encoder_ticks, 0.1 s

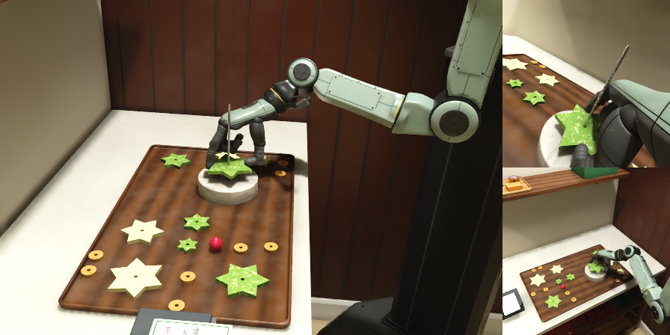R joints 66 -4 106 35 -65 -26, 398 -369 69, 32 8 -95, 74 -64 20, 40, tips 22 21 129, 28 109 152, 8 52 89, -13 48 80. Torso joints 735. Base. Camera 1125 385 624, -64 -61 -47, -70 71 4
2802,2006,3252,2442,1314,1748,40,22,21,129,28,109,152,8,52,89,-13,48,80,735,0,0,2048

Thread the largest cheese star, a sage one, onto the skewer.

2802,2005,3254,2441,1314,1748,25,22,22,129,28,102,152,8,52,89,-13,48,80,735,0,0,2048
